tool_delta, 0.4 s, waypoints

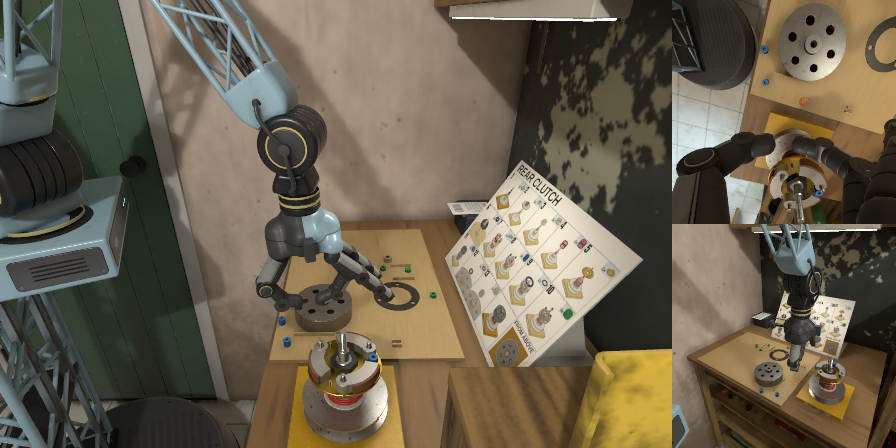R -59 423 534, 1 100 0, 97 -1 24, 19, tips 0 -23 158, 30 125 157, 0 20 160, -30 125 157. Camera 570, -2 46 89, 100 4 0

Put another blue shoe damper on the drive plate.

R561457591501500538500t500500500i500500500m500500500r500501500
